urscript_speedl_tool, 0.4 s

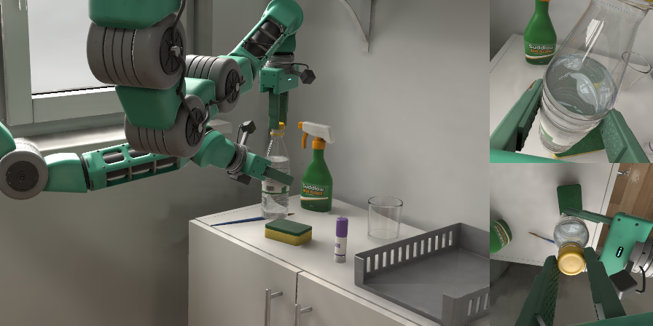R 83 409 1805, 0 100 0, -46 0 -89, 30. L 94 528 1813, 72 44 53, 60 0 -80, 60. Base. Camera 666, 1 26 96, 100 -2 0

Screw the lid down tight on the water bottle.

speedl(in_tool([0.001, -0.002, 0.011, 0.00, 0.00, 0.00]), a=5) # right
rq_move(212) # right
speedl(in_tool([0.000, 0.000, 0.000, 0.00, 0.00, 0.00]), a=5) # left
rq_move(129) # left
set_base([0.000, 0.000, 0.000])
